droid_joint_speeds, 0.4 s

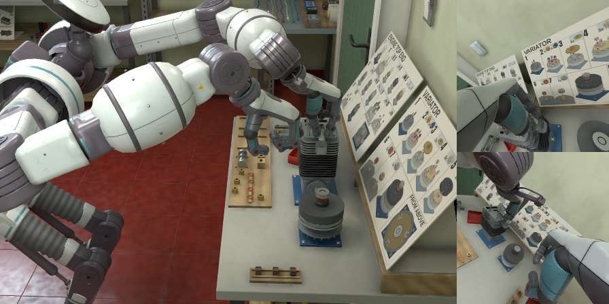R joints -15 105 72 102 99 -71 7, 719 -444 286, 0 0 -100, 94 34 0, 8, tips 24 38 133, 26 79 135, 8 54 93. L joints 142 -2 -92 70 66 -100 98, 849 -212 226, 6 1 -100, -86 -50 -5, 0, tips 14 -47 154, 32 -66 155, 9 -56 87. Torso joints 276. Base. Camera 686 -1513 896, -5 87 -49, 100 5 -1

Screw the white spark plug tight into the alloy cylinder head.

[0.00, 0.00, 0.00, 0.00, 0.00, 0.00, 0.00, 0.93, 0.000, 0.000, 0.000, 0.000, 0.000, 0.000, 0.000, 0.000, 0.000, 0.00, 0.00, 0.00, 0.00, 0.00, 0.00, 0.00, 1.00, -0.021, 0.026, 0.003, 0.014, -0.025, 0.007, 0.000, 0.000, 0.000, 0.000, 0.000, 0.000, 0.000]
